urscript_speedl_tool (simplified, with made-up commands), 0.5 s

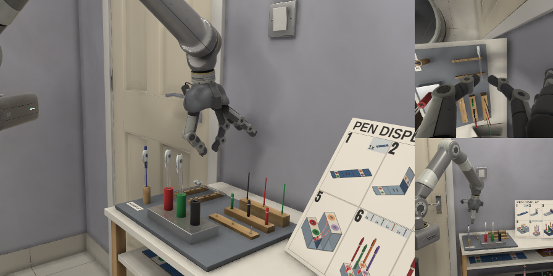R 10 205 964, 10 97 22, 84 -20 50, 17, tips 0 -21 176, 30 124 157, 0 19 178, -30 124 157. Base. Camera 1118, 0 19 98, 100 -3 0

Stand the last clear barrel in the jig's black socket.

speedl(in_tool([0.004, -0.011, 0.148, 0.22, -0.21, -0.24]), a=5)
rq_move(227)
set_thumb([0.000, 0.000, 0.000])
set_index([0.000, 0.000, 0.000])
set_middle([0.000, 0.000, 0.000])
set_ring([0.000, 0.000, 0.000])
set_base([0.000, 0.000, 0.000])
